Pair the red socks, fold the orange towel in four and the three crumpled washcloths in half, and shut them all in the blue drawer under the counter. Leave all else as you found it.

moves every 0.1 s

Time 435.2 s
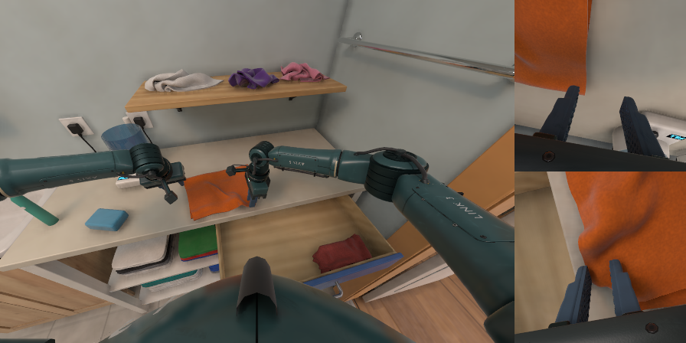C543 R494633346483598495475500597021e565563309 L427617351484588544406500467045e380548280 E500543

R500502500
R500503500
R500503500
R500503500
R500503500
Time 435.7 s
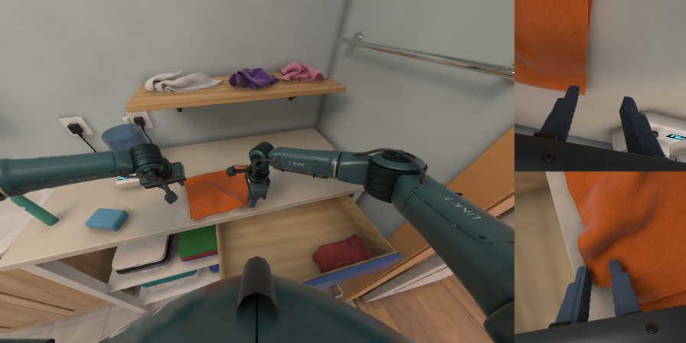C543 R494634346483598495475500597021e564564309 L427617351484588544406500466045e380548281 E500543

hold
hold
hold
R500503500
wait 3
R500502500500500500493
hold
R500503499499500500494
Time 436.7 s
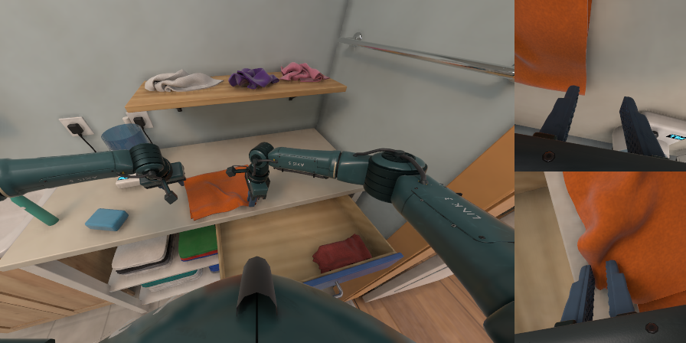C543 R494634346483598496475500597011e564564309 L427617351484588544406500466045e380548280 E500543

hold
R501503499500500500497
hold
R500503499500500500497
hold
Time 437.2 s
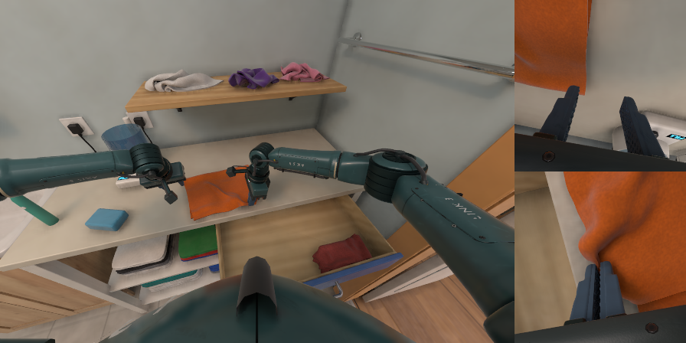C543 R494634346482598496475499597003e565564309 L427617351484588544406500466045e380548280 E500543

hold
hold
hold
R500503500499500500504
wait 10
R501498502501500500500
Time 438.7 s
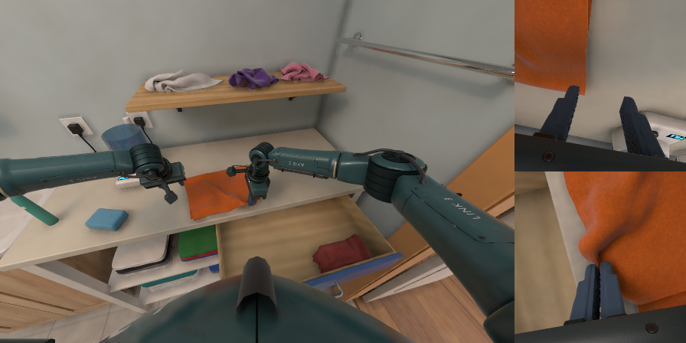C543 R494634346482598495475500597004e564564309 L427617351484588544406500466045e380548281 E500543

R501491505503500500500
R501483510505500501500
R499477513507499501500 L500500500
R498476516509498502500
R496476518510498503500
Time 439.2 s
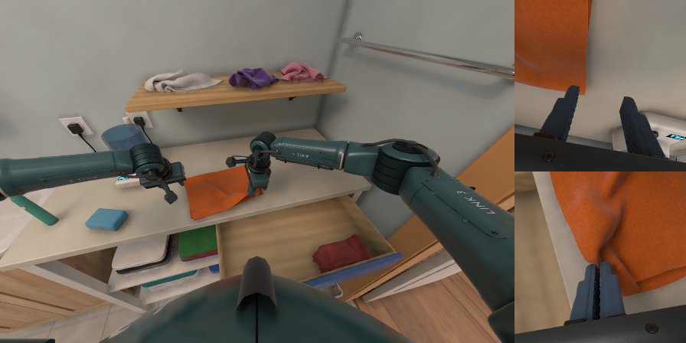C543 R494624352480598507473488596003e567559310 L427617351484588544406500466045e380548280 E500543

R495477519510498503500
R495478519511498503500
R494480521511497503500
R494482523511497504500
R493487526511497504500
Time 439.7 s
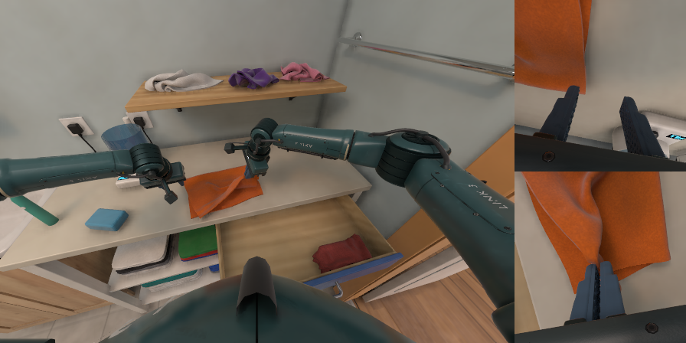C543 R491614363474593524470468590003e568554310 L427617351484588544406500466045e380548280 E500543

R493493527511497503500
R492497528510497503500
R493499527509496503500
R495503522507496503500
R499506516504497502500
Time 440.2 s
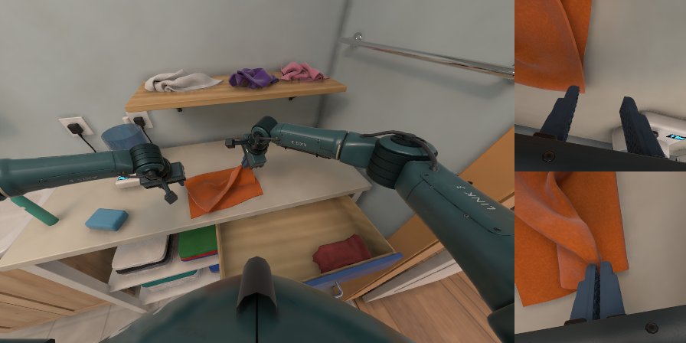C543 R488613376467588536467454582003e564556311 L427617351484588544406500466045e380548280 E500543

R506513505499498500500
R512519494495499498500
R516523488492500496500
R516521485490500494500
R516520483488500493500
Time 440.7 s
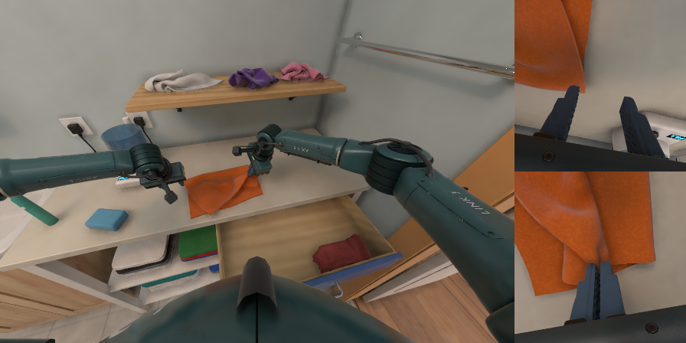C543 R494623372472593524463466587003e564560310 L427617351484588544406500467045e380548280 E500543

R516519482488500493500
R515516483489500494500
R513512484491500494500
R509508487493501496500
R506505490495501497500
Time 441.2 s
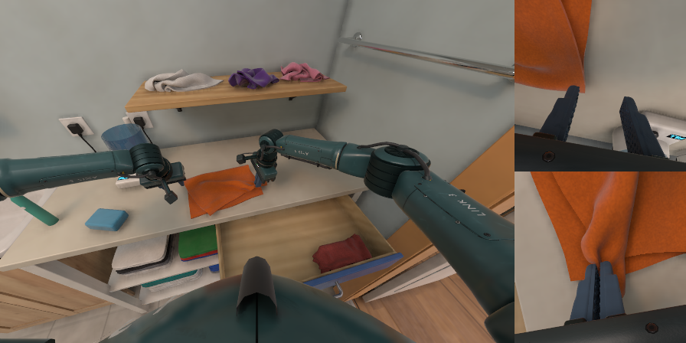C543 R501629365481598509462484591003e564561310 L427617351484588544406500466045e380548280 E500543

R504503495497500498500
hold
hold
hold
R498499501 L501500499500497498500
R495498502501500501500 L502501498499493495500
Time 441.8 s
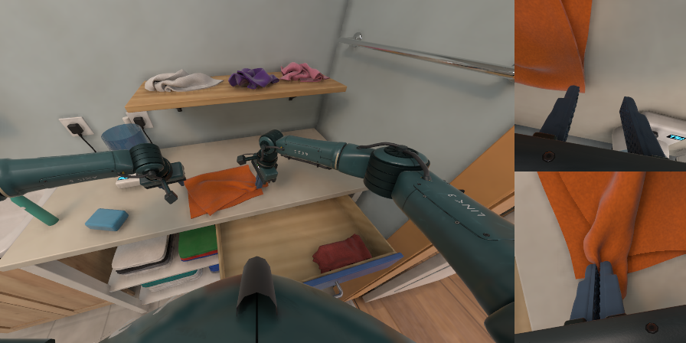C543 R501630364482598507461486591003e564562310 L427617351484589544406501465045e380548280 E500543

R492497503 L502501496498489492500
R491496503502500501500 L503501495498486490500e499498499
R490495504502500501500 L504501495498485489500
R491495504502500501500 L504500495497485489500
R491495504502500501500 L504500495497485489500
